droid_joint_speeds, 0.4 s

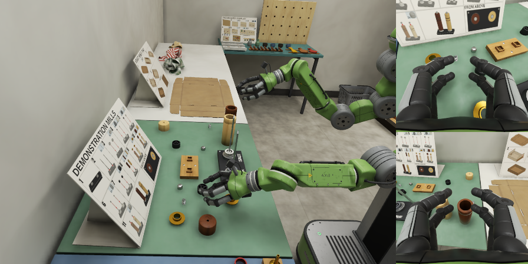R joints 16 -8 54 89 45 -88 101, 652 -277 1019, 90 7 -43, 8 -100 0, 35, tips 18 -26 147, 18 25 146, -18 26 147, -18 -26 147. L joints 7 27 41 26 47 -52 63, 825 189 871, 80 -29 -52, -35 -94 0, 28, tips 18 22 146, 18 -22 147, -18 -22 146, -18 22 147. Torso joints 603. Base. Camera 897 823 1480, -4 -85 -52, -100 2 5

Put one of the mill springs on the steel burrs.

[0.02, -0.07, 0.04, 0.08, 0.03, -0.04, 0.02, 0.72, 0.000, 0.000, 0.000, 0.000, 0.000, 0.000, 0.000, 0.000, 0.000, 0.000, 0.000, 0.000, 0.00, -0.14, 0.14, 0.08, -0.01, -0.06, 0.06, 0.78, 0.000, 0.000, 0.000, 0.000, 0.000, 0.000, 0.000, 0.000, 0.000, 0.000, 0.000, 0.000, 0.000, 0.132, 0.000, 0.002]
